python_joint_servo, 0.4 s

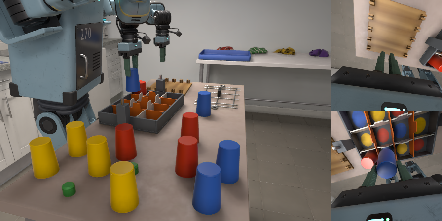R joints 114 6 -110 124 -86 66 -50, 239 9 160, 0 0 -100, -26 -97 0, 53. L joints 116 72 -120 127 -93 77 -136, 331 335 155, 0 -1 -100, -18 -98 1, 13. Torso joints 516. Base. Camera 483 -964 386, -10 92 -37, 99 10 -1
right.servo_j([1.990, 0.106, -1.924, 2.170, -1.507, 1.151, -0.881])
right.gripper.move(0.053)
left.servo_j([2.032, 1.252, -2.094, 2.218, -1.615, 1.338, -2.373])
left.gripper.move(0.013)
torso.move(0.516)
base.move(0.000, 0.000, 0.000)

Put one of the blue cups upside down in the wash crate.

right.servo_j([1.977, 0.098, -1.936, 2.166, -1.526, 1.143, -0.871])
right.gripper.move(0.049)
